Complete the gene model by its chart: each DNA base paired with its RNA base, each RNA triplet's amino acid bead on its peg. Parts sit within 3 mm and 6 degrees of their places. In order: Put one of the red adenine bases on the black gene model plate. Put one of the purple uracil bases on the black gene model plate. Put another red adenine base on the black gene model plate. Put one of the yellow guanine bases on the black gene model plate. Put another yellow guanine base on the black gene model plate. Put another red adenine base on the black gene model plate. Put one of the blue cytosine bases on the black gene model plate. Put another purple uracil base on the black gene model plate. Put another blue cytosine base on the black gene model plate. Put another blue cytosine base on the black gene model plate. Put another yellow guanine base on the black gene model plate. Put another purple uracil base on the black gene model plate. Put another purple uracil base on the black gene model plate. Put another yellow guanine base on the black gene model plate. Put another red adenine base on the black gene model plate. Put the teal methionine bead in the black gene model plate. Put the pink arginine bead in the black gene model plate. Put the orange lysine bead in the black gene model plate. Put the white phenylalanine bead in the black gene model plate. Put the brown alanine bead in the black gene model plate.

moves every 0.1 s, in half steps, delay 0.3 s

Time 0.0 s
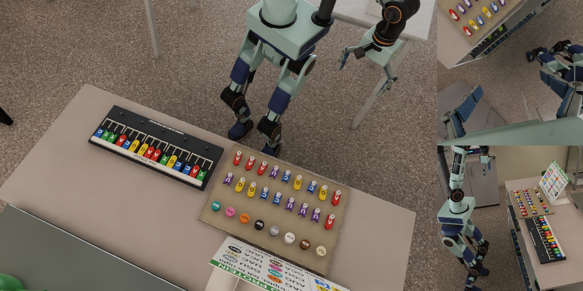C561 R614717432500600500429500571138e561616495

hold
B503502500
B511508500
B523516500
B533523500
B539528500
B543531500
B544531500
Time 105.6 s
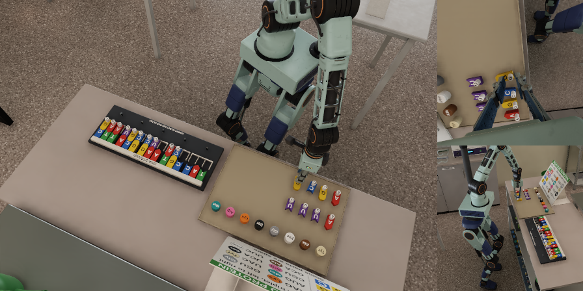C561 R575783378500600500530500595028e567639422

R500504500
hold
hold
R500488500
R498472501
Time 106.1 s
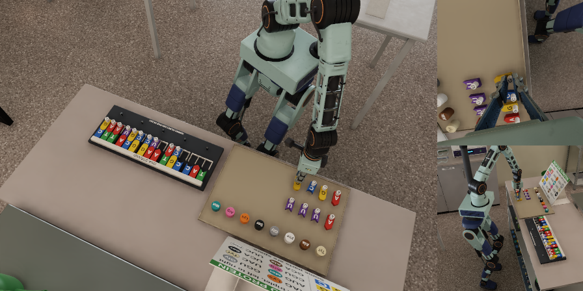C561 R575785378500600500531500595014e567639421

R492452501
R480442504
R457448512500502500500
R432464518
R412480523502502499500
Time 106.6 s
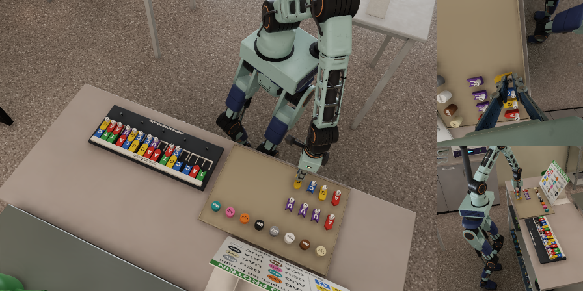C561 R573776378500600500530500595013e565633427

R404492524
R399498524501504502500
R398500526
R396500527500504500500
R398500526
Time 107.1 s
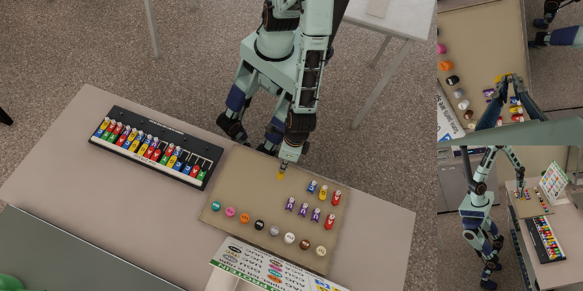C561 R553771383501600500532500595013e552628432

R400500526500504500500
R400500526501504502500
R398500526501504502500e445504513
R397500524
R397500524501504502500
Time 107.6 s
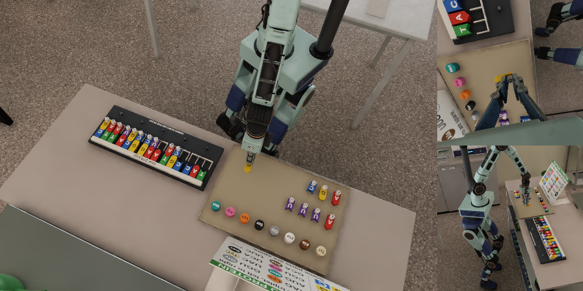C561 R525771390501600500536500593013e537627435

R400500526
R398500526500504500500
R398500526
R400502526499502503500
R407506522499502503500
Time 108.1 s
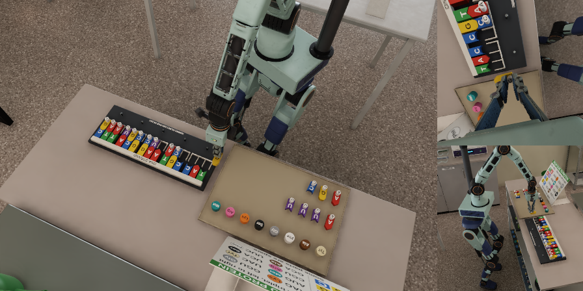C561 R496771396500600500538499592013e522629439

R427512518501502502500
R449518513
R476520506501502502500
R494518501
R500514500
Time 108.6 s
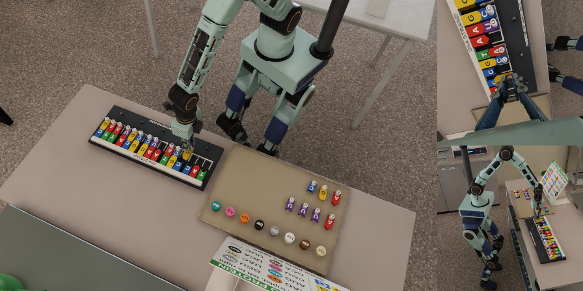C561 R472773402500600500541500591013e510635440

R502510499
R502506499
R500504500
hold
R500502500
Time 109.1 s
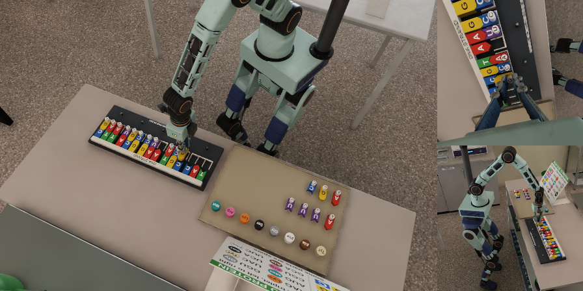C561 R471777402500600501541500591013e509637439

hold
hold
R500504500
R501508502
R501510502
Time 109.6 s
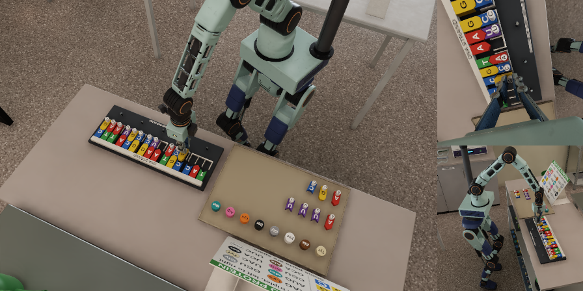C561 R471777402500600500541500591013e509637439

R501510502
R499510498
R498510496
R498510496
R499510498
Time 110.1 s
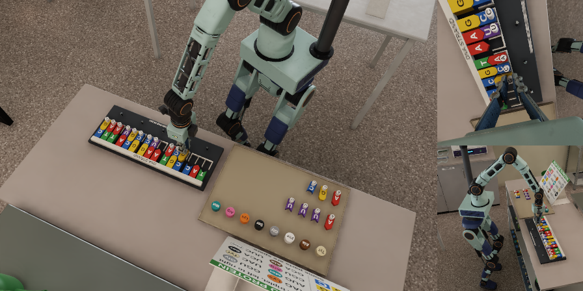C561 R471780403500600500541500591013e508638438

R500510500
R500508500
R500504500
hold
hold
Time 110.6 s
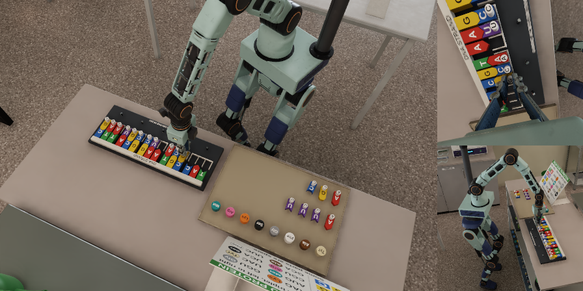C561 R470782402500600500541500591013e507640437

R500504500499500498514
hold
hold
hold
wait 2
R500492500
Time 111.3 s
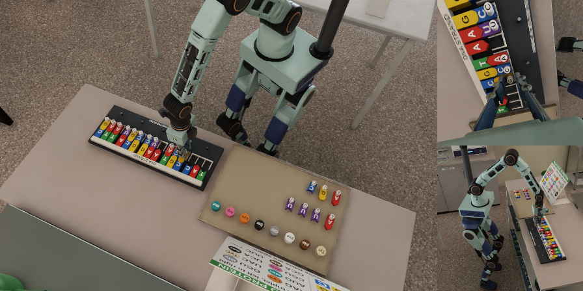C561 R471783402500600500541500591028e506640437

R500480500
R509472496
R524472490
R547476478
R571486463
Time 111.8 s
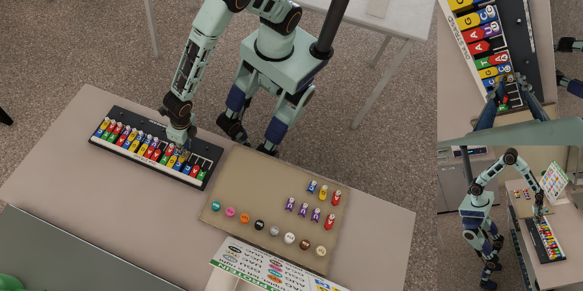C561 R471779402500600500541500591028e508638438

R589492453
R594498451
R595500453500498500500
R595500453e547496478
R595500453500498500500
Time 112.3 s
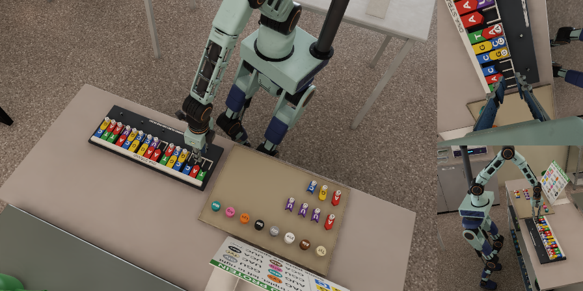C561 R491775392500600500541500591028e520634434

R593500453500498500500
R596500450
R596500450499498498500
R594500451
R593500453500498500500
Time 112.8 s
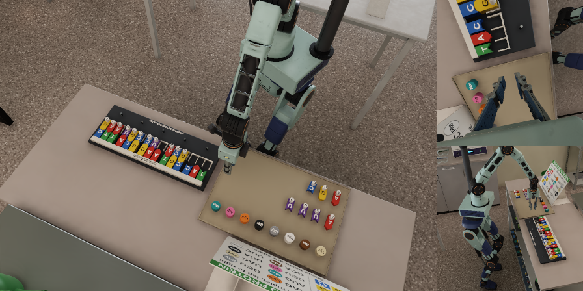C561 R517775380500600500540500592028e535634427

R595500453
R595502453500498500500
R594500451
R592500452499498498500
R590500455
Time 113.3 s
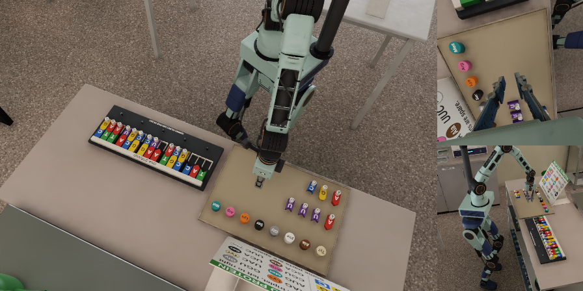C561 R543775367499600501538500592028e551637421

R576502463
R554506473
R530514485
R510518493
R502516499
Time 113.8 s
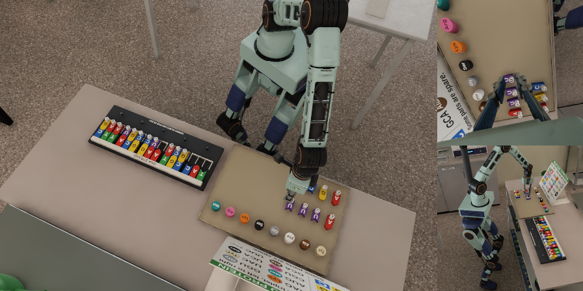C561 R566776356500600501537499593028e562643417

R499510498
hold
hold
hold
hold
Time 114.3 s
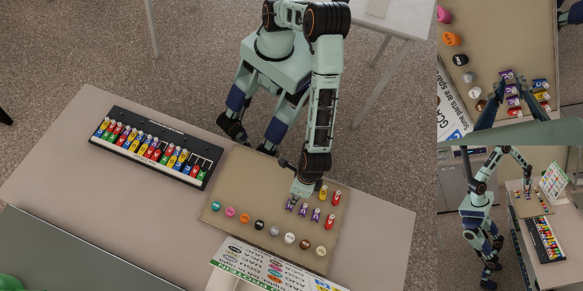C561 R566779356500600500537500593028e563645415

hold
R499508503
R500518504
R500526504500498500500
R501526502e495514489
R500516500e495510493
R500508500500500500480e498506496
R500504500e499502498
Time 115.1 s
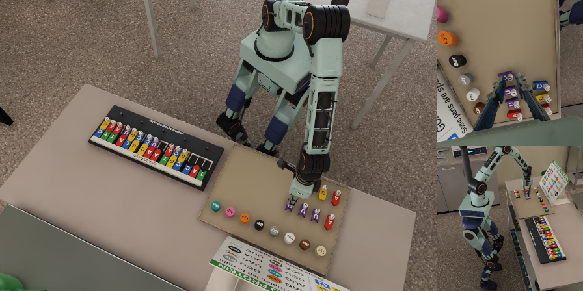C561 R566783356500600500536500593028e563648414

R500504500e499502498
Re500502500
R500502500
hold
hold
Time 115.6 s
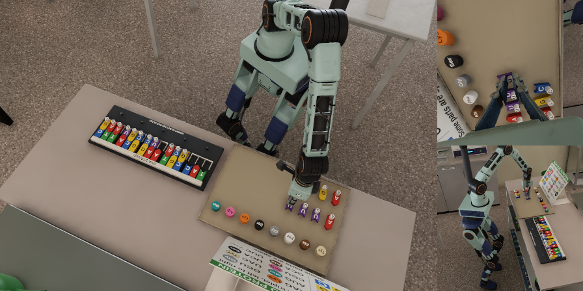C561 R566785356500600500536500593014e562649413

hold
hold
R500486500
R498468501
R489448505
R477440512
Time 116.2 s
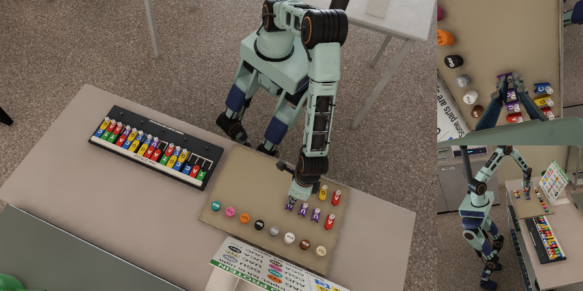C561 R566784356500600500536500593013e562648414

R451448523
R426466536
R408482544500502500500
R403494548
R403498548
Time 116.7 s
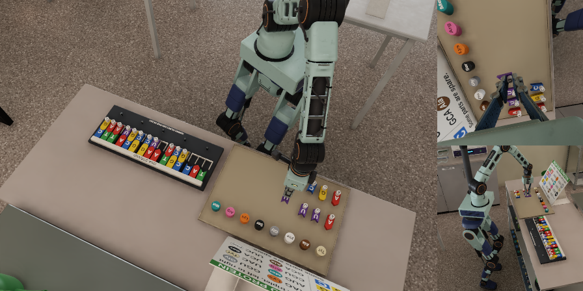C561 R556771361500600500536500593013e557638422

R399500550
R399500550501502502500
R402500551
R401500549
R401500549502502499500
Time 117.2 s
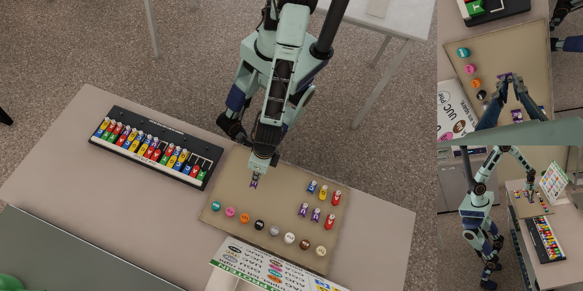C561 R529771374500600500538500593013e543632428

R399500550e440496523
R402500551e441498525
R402500551501502502500
R399500550
R399500550
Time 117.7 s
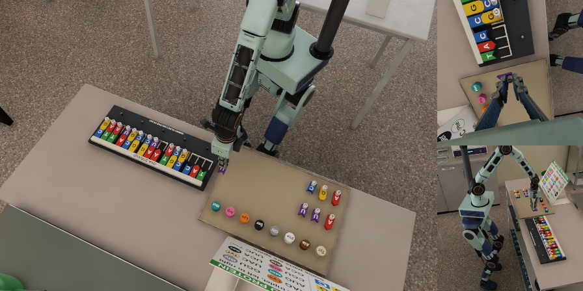C561 R501770387500600500539500592013e527631434

R398500550500502500500
R399500550
R399500550
R401502549
R405504547501502502500
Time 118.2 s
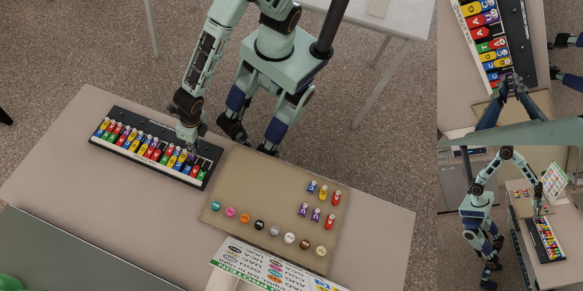C561 R474770400500600500540500592013e513633440

R420510541
R439516530
R468520516
R489520505
R498516501
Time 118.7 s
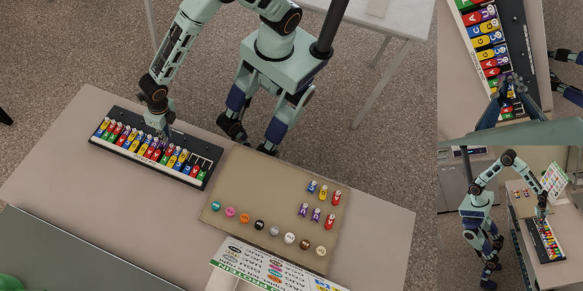C561 R450773412500600500541499591013e500639445

R500512500
R500508500
R502506499
hold
hold
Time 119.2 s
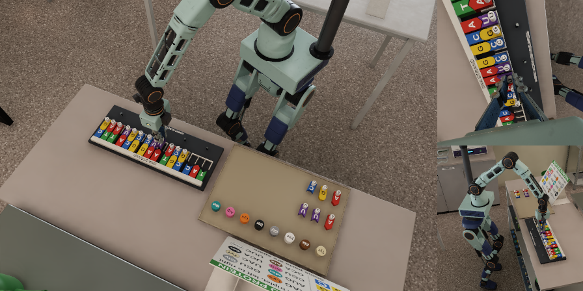C561 R449777412500600500541500591013e498641444

hold
R500500500
R502502499
R502504499
R502506499
R500508500
R500510500
R499510498
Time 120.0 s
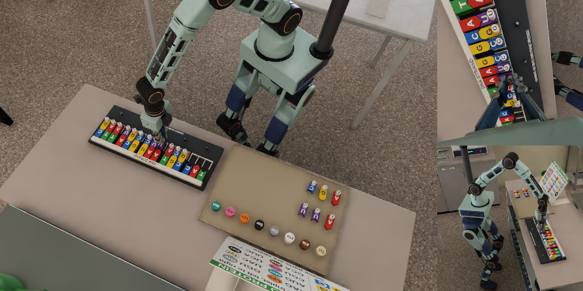C561 R449778412500600500541500591013e498642444

R498510496
R499510498
R500510500
R500510500
R500510500
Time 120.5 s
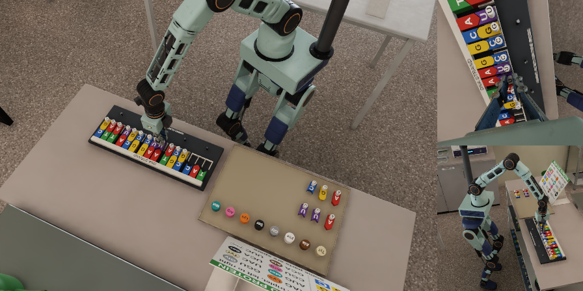C561 R449781412500600500541500591013e497644443

R500506500
hold
hold
R500502500499498498514
hold
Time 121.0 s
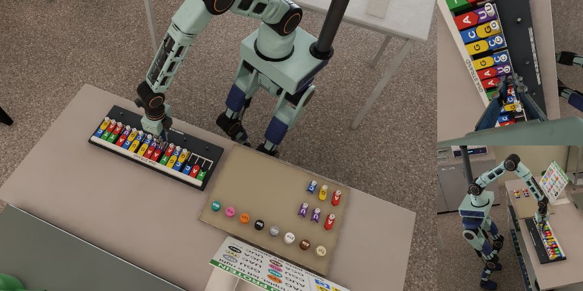C561 R449782412500600500541500591013e496645442

R500502500500500500500
hold
R500492500
R500480500
R509472496
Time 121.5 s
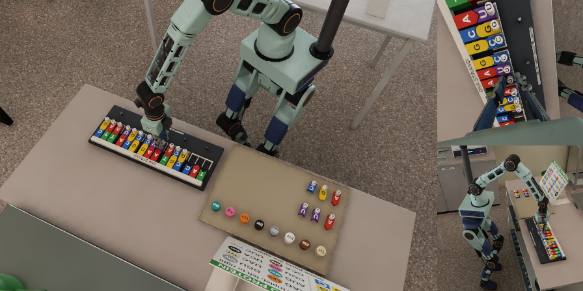C561 R449782412500600500541500591028e496645442

R524472490
R547478478
R574486464
R588494456
R594498451
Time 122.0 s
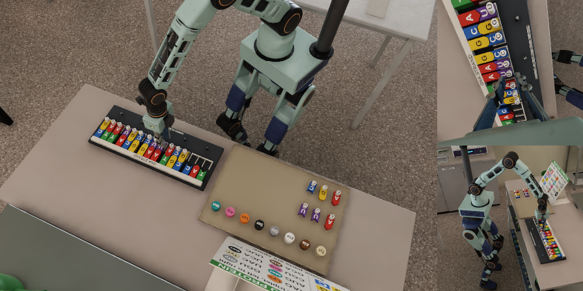C561 R457776408500600500541500591028e501640443

R595500453
R597500452e547486478
R595498453e546490480
R599500451
R597500452
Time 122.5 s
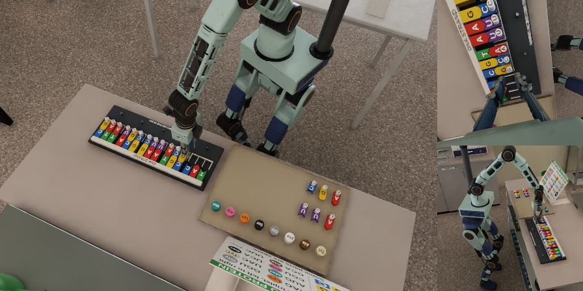C561 R483775396500600500541500591028e515635436

R595500453
R595500453
R595500453
R597500452
R595500453
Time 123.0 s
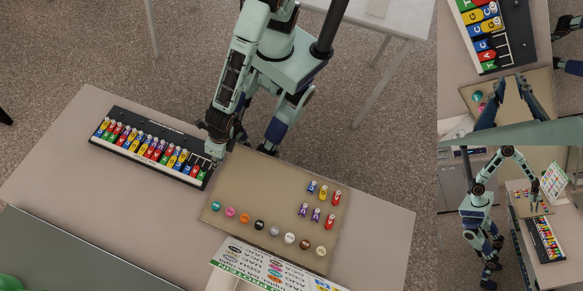C561 R509775383500600500541500591028e530634429

R597500452
R597500452
R595500453
R595502453
R595500453
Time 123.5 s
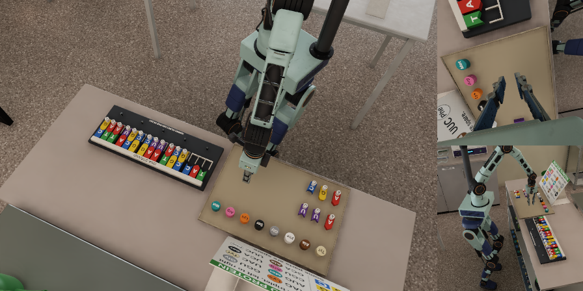C561 R533775372500600500541500591028e546636423

R597500452
R597500452498502501500
R595502453
R590500455e539526483
R577500461e530524485
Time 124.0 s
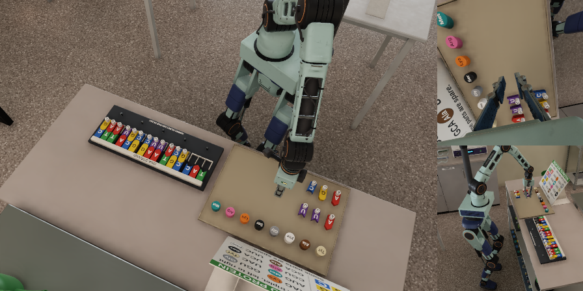C561 R559775359500600500541500591028e561641419

R554506473
R530514485
R511516495
R501514497
R500510500
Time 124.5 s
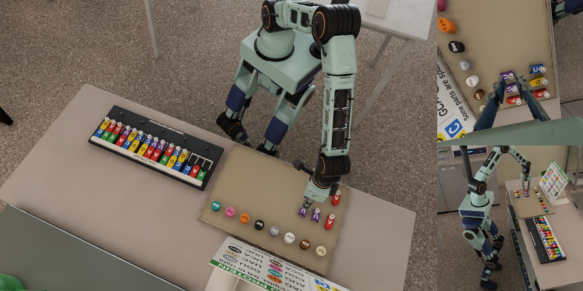C561 R577777351499600500542500591028e570648415

R500506500
hold
R498500501
hold
hold
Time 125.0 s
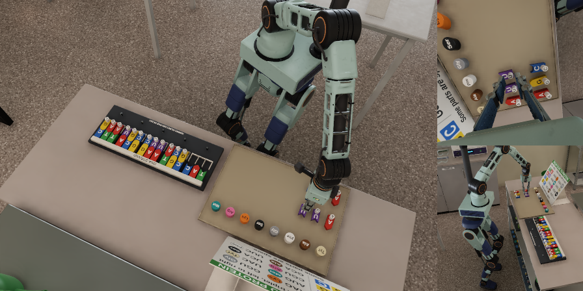C561 R578779351500600500541500591028e570649414

R500508500500498500500
R499516503
R499522503
R498524501
R500520500
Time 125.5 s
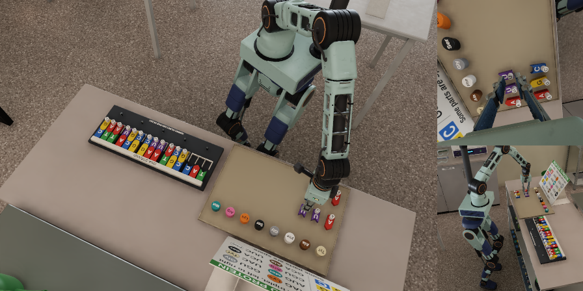C561 R577781351500600500541500591028e570650413

R500510500500500500480
R502504499
hold
R500502500
hold
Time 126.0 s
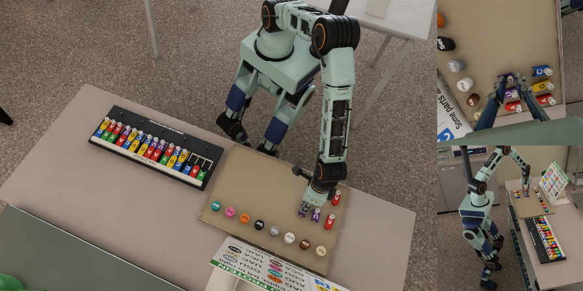C561 R577785351500600500541500591015e570652412

hold
R500486500
R498470501
R491450504
R479440511
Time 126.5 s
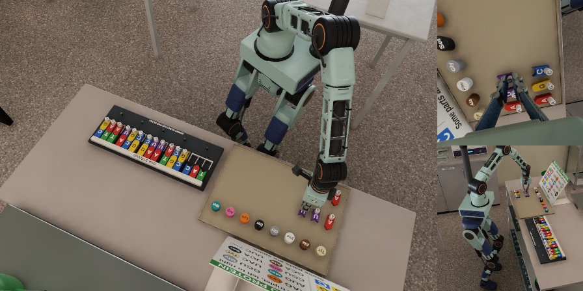C561 R577784351500600500541500591013e570652412

R456448523
R430464534
R412480544
R405492547
R404500550
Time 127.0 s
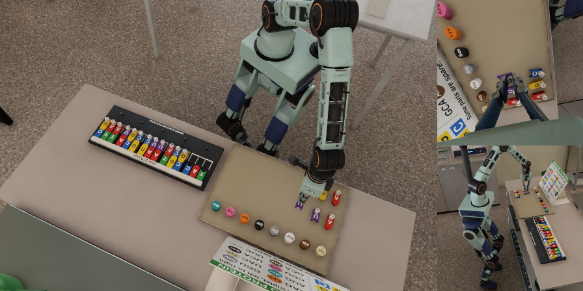C561 R568771356500600499541501591013e565641419

R402500551
R404500550
R401500549
R403500548
R402500551
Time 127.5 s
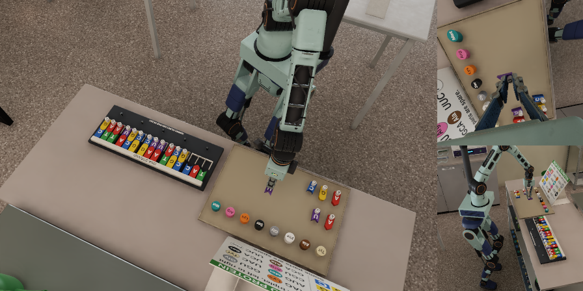C561 R539770370500600500541500591013e551634425

R403500548
R406500549
R404500550
R404500550
R401502549
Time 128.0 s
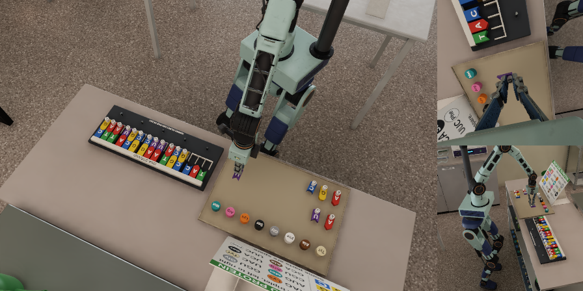C561 R514770382500600500541500591013e536631431

R409504546500502500500
R423510538
R446516527
R472520516
R493518503501500502500
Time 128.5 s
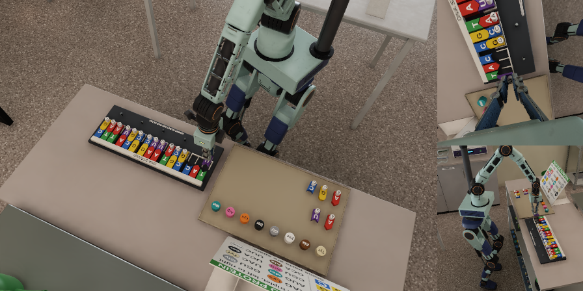C561 R489771394501600499541500591013e522631436

R500516500
R500512500
R500508500
R502506499
hold
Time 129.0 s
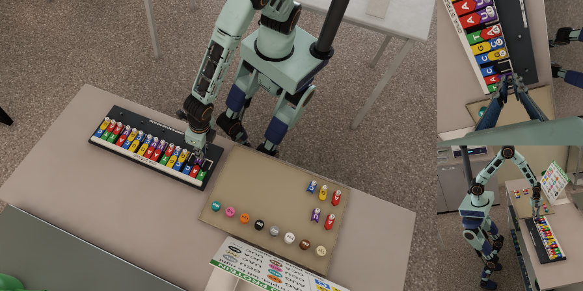C561 R486776396500600500541500591013e519634434

R500500500
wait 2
R500504500
R498508501500498500500
R499510503
R500510500
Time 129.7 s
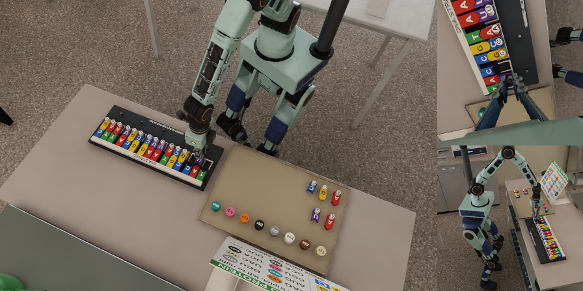C561 R486777396500600500541500591013e519635433

R499510498
R498510496
R499510498
R500510500
R500510500
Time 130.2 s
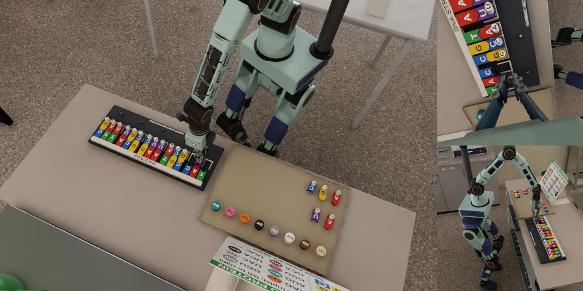C561 R485780396500600500540500591013e517637432

R500508500
R500504500
hold
hold
hold
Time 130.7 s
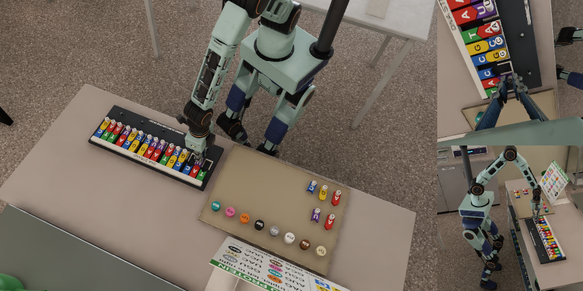C561 R485782396500600500541500591013e517638431

hold
R501502502
hold
hold
hold
R500502500500500500514
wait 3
R500492500
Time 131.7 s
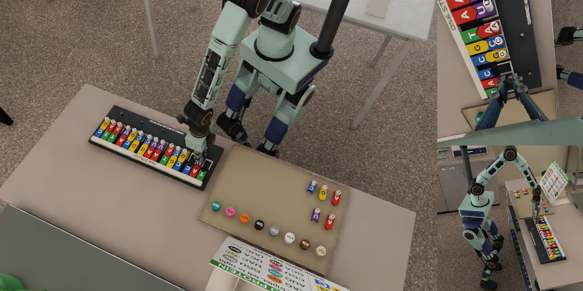C561 R486782396500600500541500591026e517638431

R500480500
R508474499e507484517
R522474495e514482513
R545480487
R576488480502498499500
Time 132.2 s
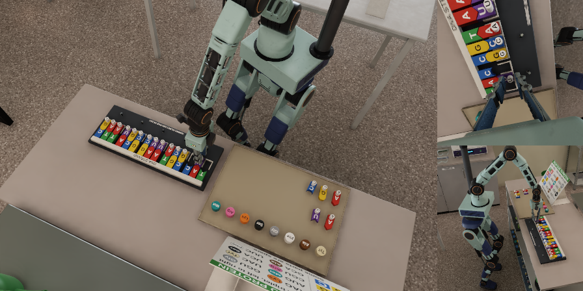C561 R486779396500600500541500591028e518636433

R594494475
R599498473500498500500
R601498472
R602500474499496498500
R600500474
